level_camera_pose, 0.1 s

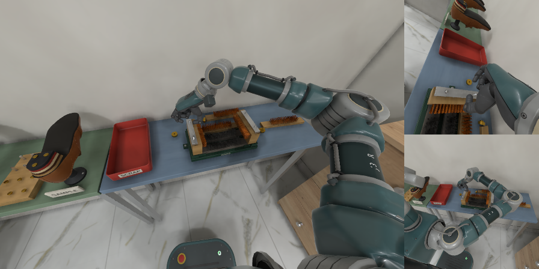R -56 366 383, 0 100 0, -99 0 13, 21, tips 16 21 107, 17 71 108, 6 43 74, -10 41 66, -21 40 60. Base. Camera 1297, 0 75 66, 100 0 0
R486591346500600500401500513021t500500500i500500500m500500500r500500500l500500500 B500500500

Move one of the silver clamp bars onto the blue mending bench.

R489593344500600500402500482021t501501500i500501500m500501500l500499500
